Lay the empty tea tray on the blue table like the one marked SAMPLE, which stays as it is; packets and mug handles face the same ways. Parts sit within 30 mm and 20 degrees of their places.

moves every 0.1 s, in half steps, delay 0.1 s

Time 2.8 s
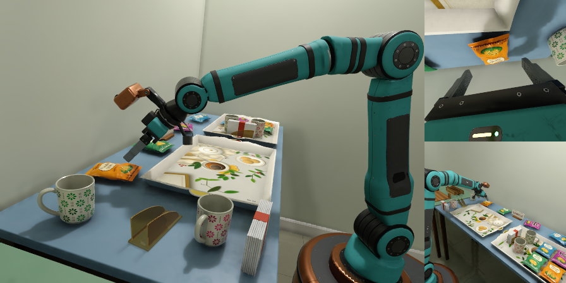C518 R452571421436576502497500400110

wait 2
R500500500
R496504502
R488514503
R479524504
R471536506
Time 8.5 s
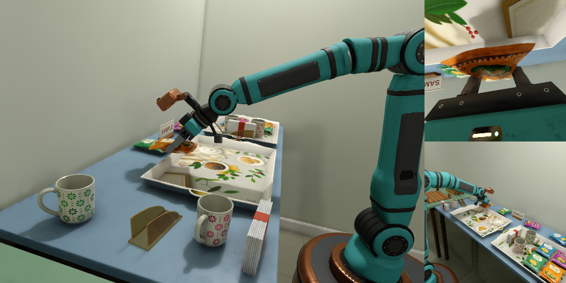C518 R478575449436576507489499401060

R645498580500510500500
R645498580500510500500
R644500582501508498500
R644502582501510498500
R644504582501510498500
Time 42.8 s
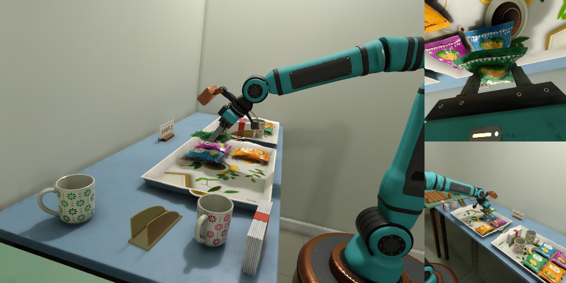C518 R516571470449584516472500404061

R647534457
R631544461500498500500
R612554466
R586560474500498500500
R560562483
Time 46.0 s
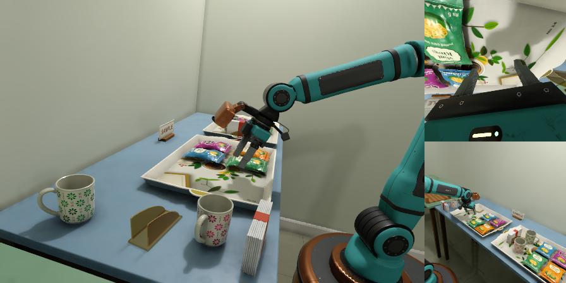C518 R527577433464593494518501402079

R406486368507438478500
R406486368507438478500
R407486371508438479500
R405486372510438480500
R405486372512440481500
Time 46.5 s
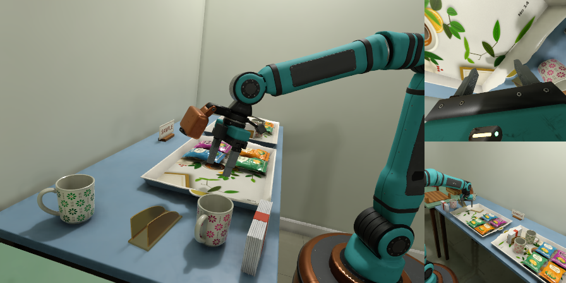C518 R512574411480597488552500414079

R404486374516440482500
R406486375515440484500
R411490382516442485500
R418498392514448488500
R432506410513458492500
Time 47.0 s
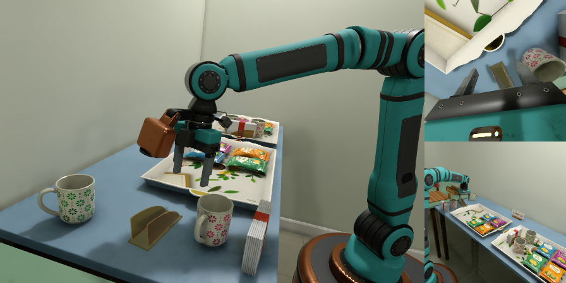C518 R494572387495600493581500441079

R446514428509468494500
R466516452507480498500
R480516470
R492512487
R498506493500498500500
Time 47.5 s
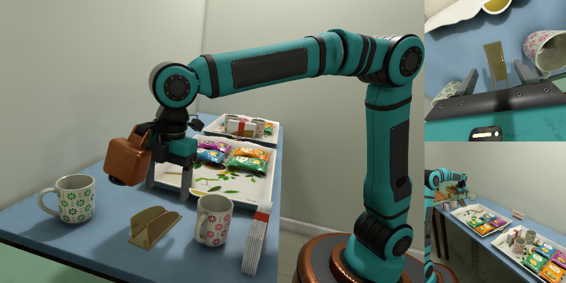C518 R484575373500600500591500460079

R501500498
hold
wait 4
R502496504
hold
hold
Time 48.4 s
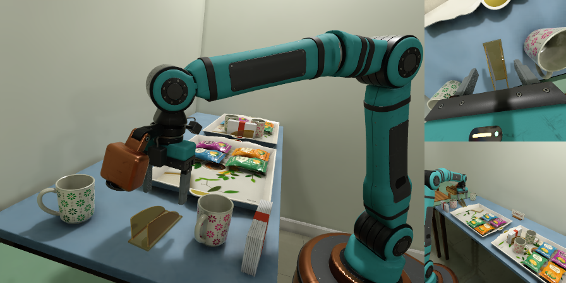C518 R484576372500600500592500460079

R503502500
R500508497
R498518493
R496528489
R495540484
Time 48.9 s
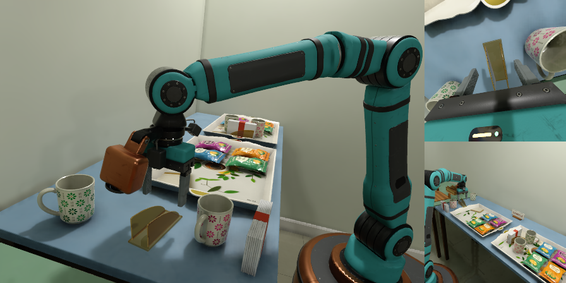C518 R483577372500600500592500460079

R494550481499502502500
R492552481
R492548484
R494536488
R497524490
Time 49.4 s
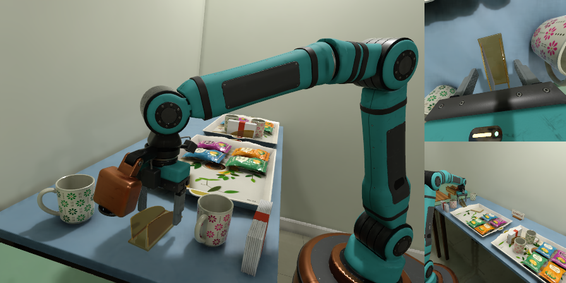C518 R481587368500600500591500459079

hold
R501504498
hold
R502498501500500500461
hold
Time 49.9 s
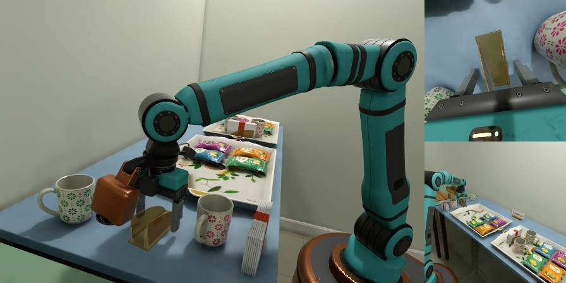C518 R481589367500600500591500459079

hold
hold
R502496501
R502490501
R503480502
R505464506
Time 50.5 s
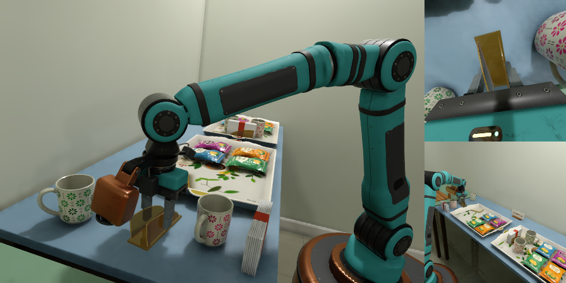C518 R481589367500600500591500459042

R509448512
R511436518
R513434522
R515442524
R513454520
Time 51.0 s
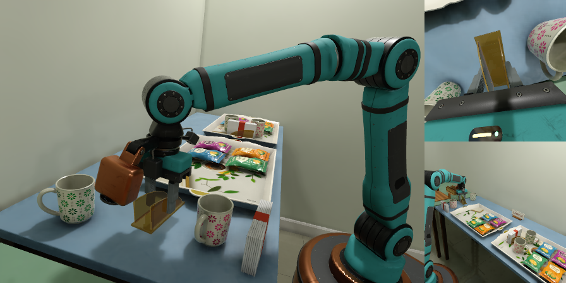C518 R483580370500600500591500459042

hold
hold
hold
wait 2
R507488508500494500500
R511482516500484500500
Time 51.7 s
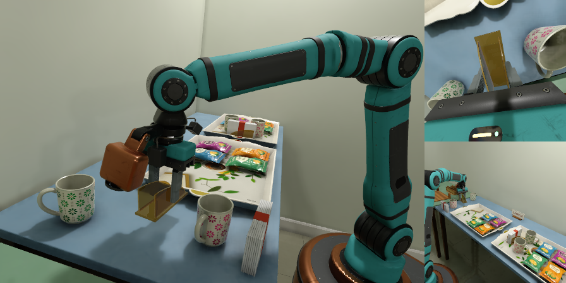C518 R484576372500600500591500459042

R520468530500466500500
R528456546500446500500
R540446567500424500500
R550442584500408500500
R557448597500396500500
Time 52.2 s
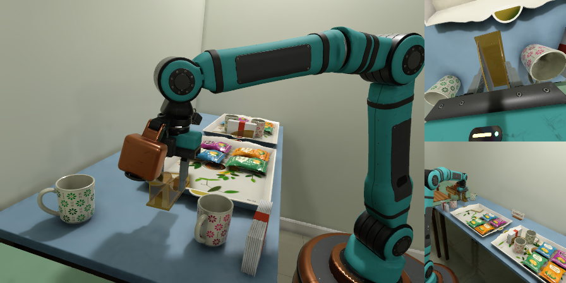C518 R487570379500600500599500487042

R562462604500390500500
R564482608500388500500
R566502609500388500500
R564524608501388498500
R562542601503390500500
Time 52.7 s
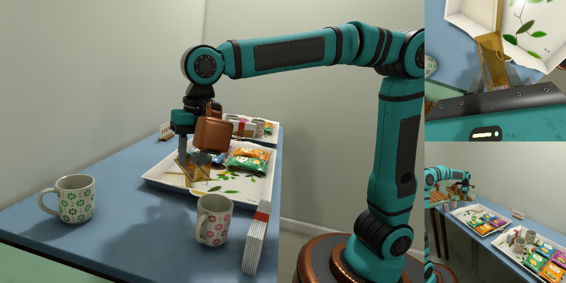C518 R497565396500600499587501549042

R555560591503398500500
R547572577502410501500
R536578559500430500500
R526578542501450498500
R517570525501470498500
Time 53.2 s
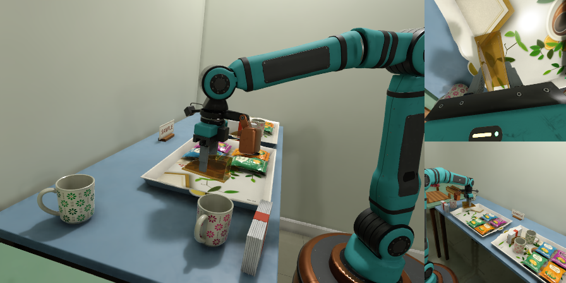C518 R507576413500600500540500592042

R509558512
R506542505500494500500
R503528502500498500521
R502514501
R502506501
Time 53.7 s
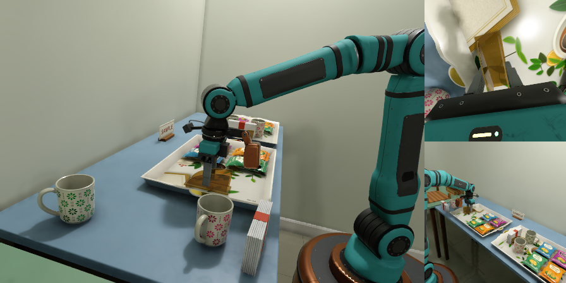C518 R508587416500600500527500596054

hold
hold
hold
R502486501
R503474500
R502454497498504499500
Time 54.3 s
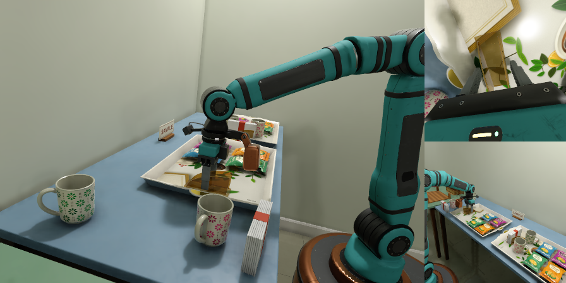C518 R508587416500600500527500596063

R501438488496508495500
R501426471494522485500
R501424448489536474500
R500430423482554464500
R498440399473568455540
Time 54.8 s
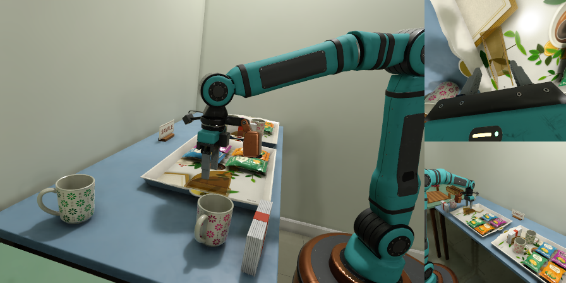C518 R508576411508600496538500592063

R495448379463578450540
R492454370455584449540
R492458367451584456524
R490464373450578463500
R494476388456566472500
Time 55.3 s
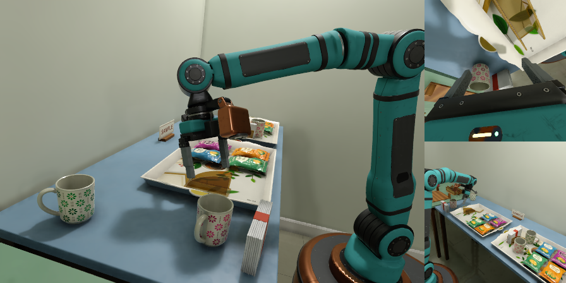C518 R507567389527589464579501562110

R495488406463550480500
R500502433474532488500
R502508457485518494500
R504508478
hold
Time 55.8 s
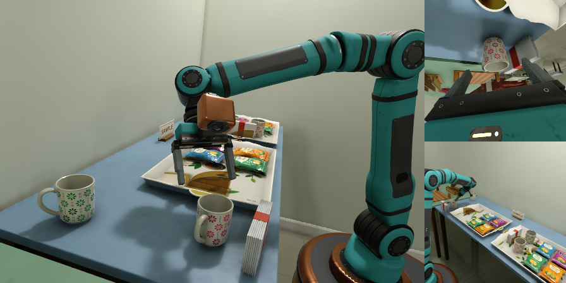C518 R507566374524577441592500538110

hold
hold
hold
R504500498
R506506492500502500500
R508516483
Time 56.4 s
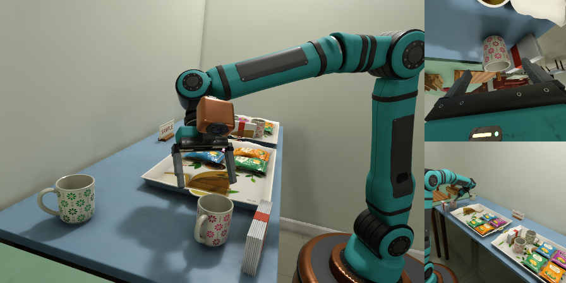C518 R507567373524577440593500537110

R512528474
R513540465
R518548459499502502500
R520554453
R521554451499504502500
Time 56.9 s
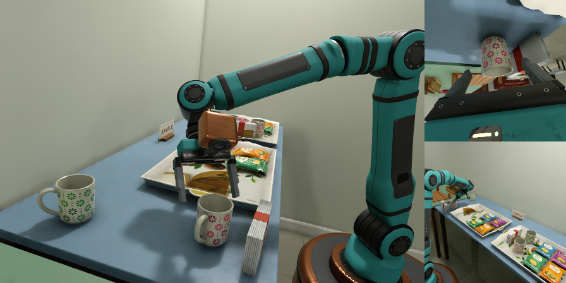C518 R509574367523577440593500536110

R519550454
R517544460
R513532470500502500500
R510522480
R507512488
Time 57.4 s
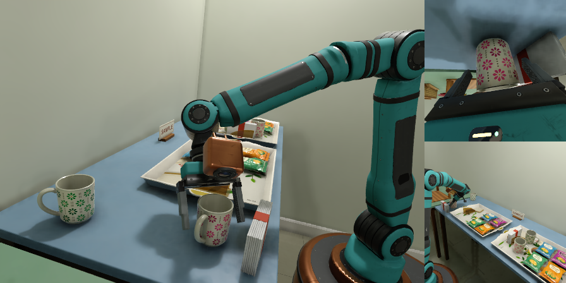C518 R512583359522577440594500535110

hold
hold
R502498501500500500460
R502496501500500500460
R502496501500500500464
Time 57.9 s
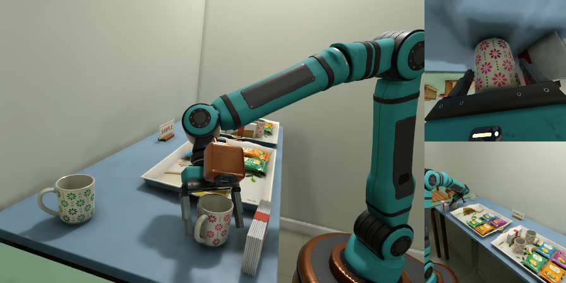C518 R513584358522577440594500535078

hold
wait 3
R503490502500500500490
R503480502
R504464508
R508448513
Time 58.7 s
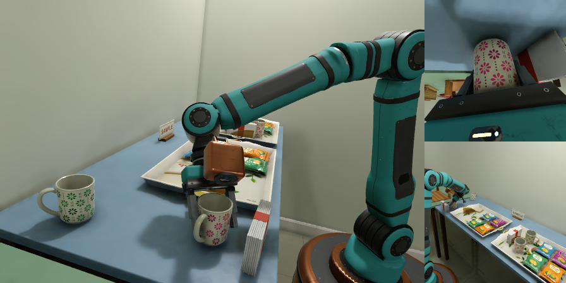C518 R513583358522577440594500534071

R508436519
R509432524
R508440523
R509454522
R506470515
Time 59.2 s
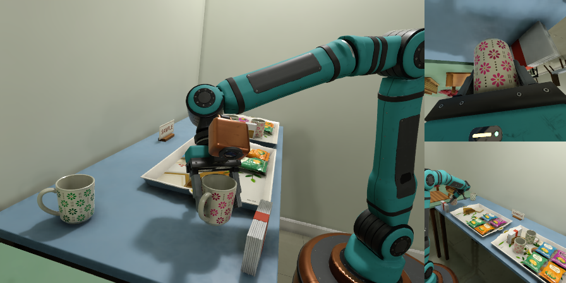C518 R514573362522577440594500534071

hold
hold
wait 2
R502492507500508500500
R502486514500516500500
R504478528499534502500
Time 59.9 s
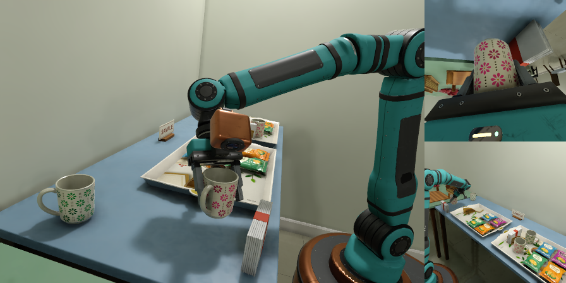C518 R514570363522577440594500534071

R507468540499552502500
R510460557499574502500
R511452573500592500500
R511452586500604500500
R512454594502610501500
